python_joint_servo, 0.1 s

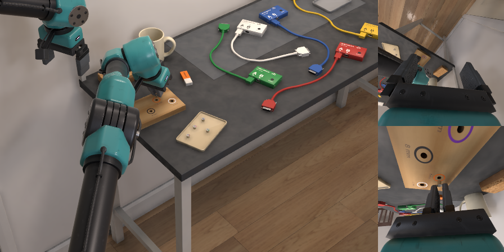R joints -24 82 39 -36 50 41, 876 88 51, 40 -1 -92, 0 100 -1, 10. L joints -15 29 95 -22 63 26, 626 204 275, 0 0 -100, 0 100 0, 94. Camera -364 -636 1207, 66 33 -67, 45 -89 0
right.servo_j([-0.419, 1.424, 0.679, -0.632, 0.879, 0.715])
right.gripper.move(0.010)
left.servo_j([-0.259, 0.512, 1.652, -0.381, 1.101, 0.453])
left.gripper.move(0.094)

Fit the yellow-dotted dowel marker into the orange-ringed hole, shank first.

right.servo_j([-0.421, 1.434, 0.663, -0.632, 0.893, 0.710])
right.gripper.move(0.007)
